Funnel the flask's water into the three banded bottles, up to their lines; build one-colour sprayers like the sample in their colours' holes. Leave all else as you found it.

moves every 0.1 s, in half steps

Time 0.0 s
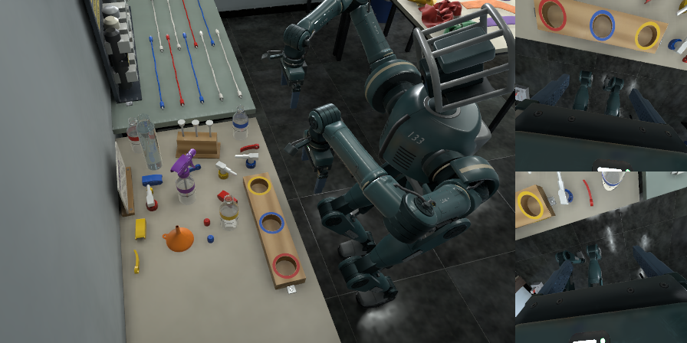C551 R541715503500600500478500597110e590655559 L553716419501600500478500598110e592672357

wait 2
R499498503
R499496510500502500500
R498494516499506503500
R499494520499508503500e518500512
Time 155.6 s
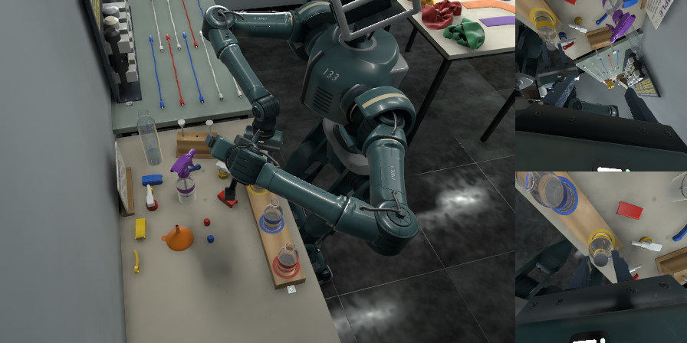C551 R519736445499600492402501521037e482656510 L494685415475558577414450510092e575661344

L500500500500500500496
hold
L500500500500500500496
hold
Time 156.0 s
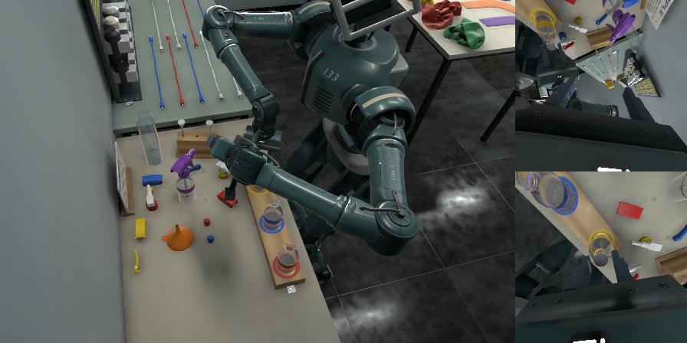C551 R519736445499600492402501521037e482656510 L494684415475558577414450510084e575661344

L500500500500500500496
hold
L500502500500500500496
hold
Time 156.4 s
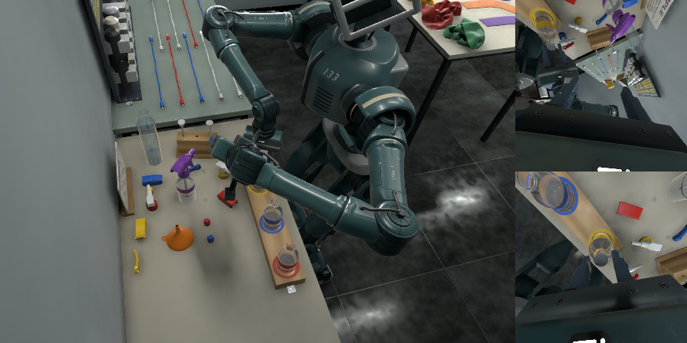C551 R519736445499600492402501521037e482656510 L494685415475558577414450510076e575661344

L500500500500500500496
hold
L500500500500500500496
hold
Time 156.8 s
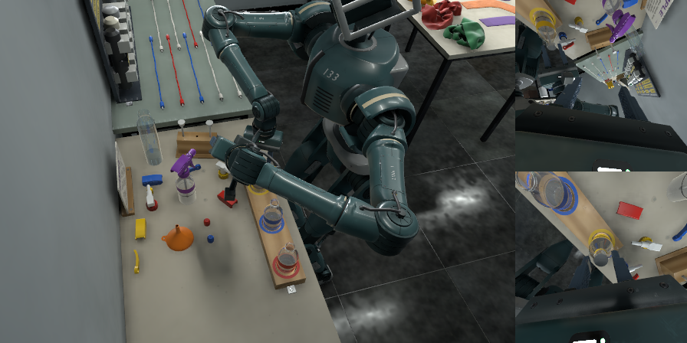C551 R519736445499600492402501521037e482656510 L494685415475558577414450510068e575661344

L500500500500500500496
hold
L500500500500500500496
hold
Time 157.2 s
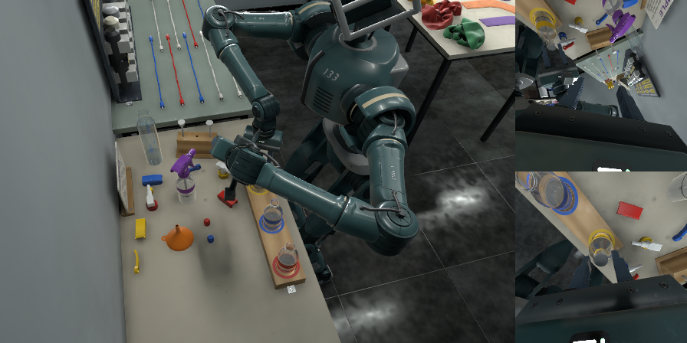C551 R519736445499600492402501521037e482656510 L494685415475558577414450510060e575661344

L500500500500500500496
hold
L500500500500500500496
hold
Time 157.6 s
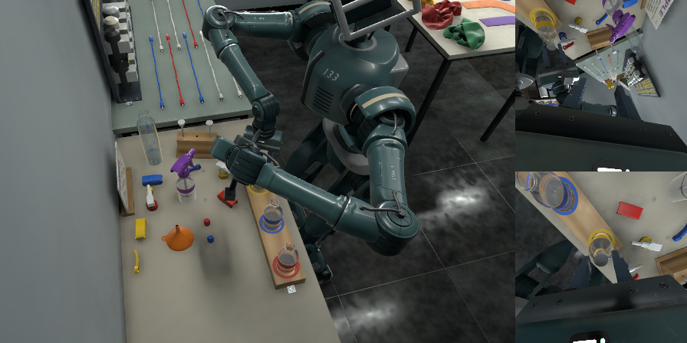C551 R519736445499600492402501521037e482656510 L494685415475558577414450510052e575661344

L500500500500500500496
hold
L500500500500500500496
hold
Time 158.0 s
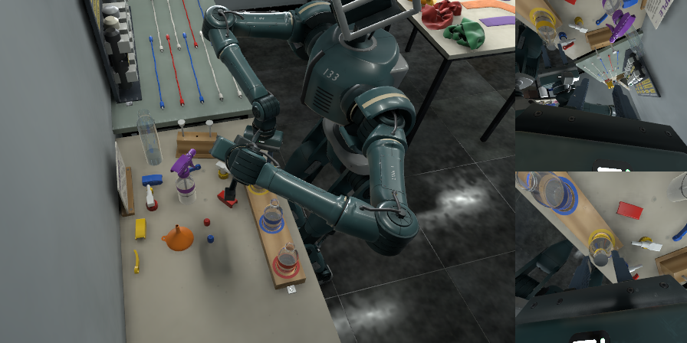C551 R519736445499600492402501521037e482656510 L494685415475558577414450510044e575661344

L500500500500500500496
hold
hold
R500490500
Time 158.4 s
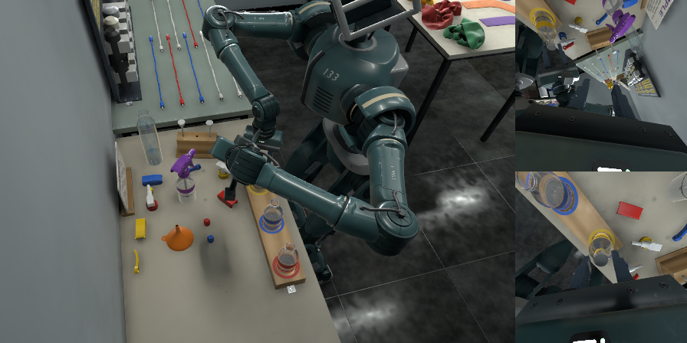C551 R519735445499600492402501521037e482656510 L494685415475558577414450510040e575661344

R500470500
R490448507498504501500 L499508506495504503500
R472434519498512504500 L497522514488510511500
R447432536496522505500 L494544531478520517500
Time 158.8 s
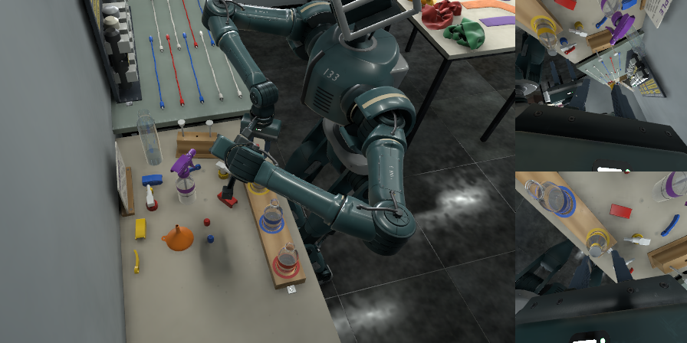C551 R515724447496600491404499526037e482651515 L493688417476562575417447517040e574661344

R421440551493532507500 L492566546466530525500
R407446559491536508500e503466606 L490584560457542533500
R404446564489538509500 L490596567450552536500
R410444567489538509500 L489600570448558534500
